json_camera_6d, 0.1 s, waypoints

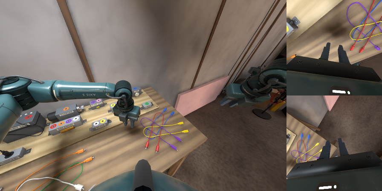R 383 37 437, 10 46 88, 97 16 -20, 26. L -71 145 484, 1 78 62, 96 18 -24, 26. Base. Head 0 38. Camera 512, 0 -79 -62
{"right": {"position": [0.383, 0.037, 0.437], "rotation": [0.237, -0.872, 0.429, 0.966, 0.164, -0.200], "gripper": 0.026}, "left": {"position": [-0.071, 0.145, 0.484], "rotation": [0.295, -0.596, 0.747, 0.955, 0.176, -0.237], "gripper": 0.026}, "base": [0.000, 0.000, 0.000], "head": [-0.002, 0.664]}

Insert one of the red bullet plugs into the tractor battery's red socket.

{"right": {"position": [0.381, 0.036, 0.436], "rotation": [0.236, -0.872, 0.429, 0.966, 0.162, -0.202], "gripper": 0.026}, "left": {"position": [-0.073, 0.145, 0.484], "rotation": [0.295, -0.598, 0.745, 0.955, 0.173, -0.239], "gripper": 0.026}, "base": [0.001, -0.010, -0.035], "head": [0.010, 0.660]}
